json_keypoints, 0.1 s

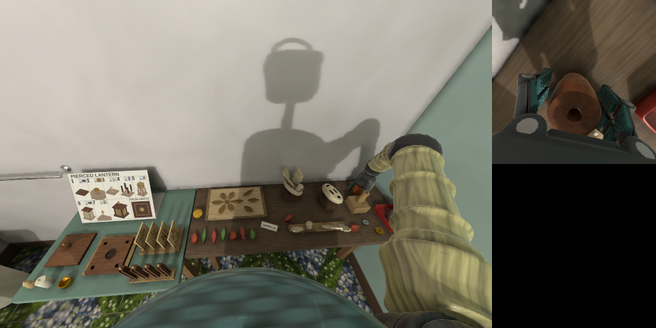R 735 -811 35, 4 -6 -100, -90 -43 -1, 82. Camera 133 -9 915, 72 -7 -69, -9 -100 0
{"arm": {"points": [730.4, -803.7, 154.4, 780.9, -789.0, 35.2, 689.3, -832.9, 34.2]}}

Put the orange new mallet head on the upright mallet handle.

{"arm": {"points": [730.6, -803.7, 154.6, 764.1, -797.2, 35.2, 706.7, -824.7, 34.6]}}
